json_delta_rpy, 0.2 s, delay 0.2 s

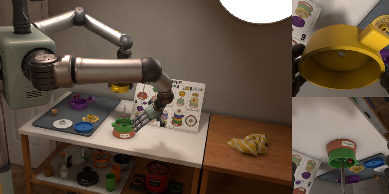R 604 -85 168, -4 54 -84, -100 -7 0, 126, tips 0 -75 145, 23 74 147, 0 74 147, -23 74 147. L 619 231 261, 15 41 -90, -94 33 0, 105, tips 0 63 145, 23 -57 146, 0 -59 146, -23 -55 147. Base. Camera -217 -1292 937, 51 76 -39, 84 -53 6

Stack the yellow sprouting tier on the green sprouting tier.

{"right": {"position": {"x": 0.1, "y": -0.6, "z": -0.1}}, "left": {"position": {"x": -8.1, "y": -36.5, "z": -9.7}, "rotation": {"roll": -0.3, "pitch": -0.2, "yaw": 6.2}, "grip": 0.71, "thumb": {"thumb_x": 0.0, "thumb_y": 1.0, "thumb_z": 0.0}, "middle": {"middle_x": 0.0, "middle_y": -1.1, "middle_z": -0.1}}}
